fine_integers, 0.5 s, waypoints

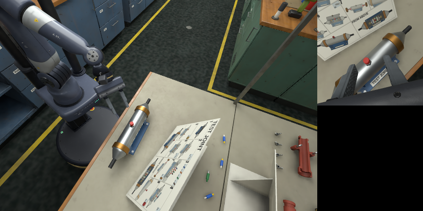R 443 56 223, 66 -18 -73, -27 -96 0, 50. Base. Camera 754 -156 785, -29 48 -83, 79 60 8
44310,5632,22274,28044,-3822,11200,4965,0,0,0

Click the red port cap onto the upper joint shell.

44072,5572,22530,28016,-3853,11179,4965,0,11,0
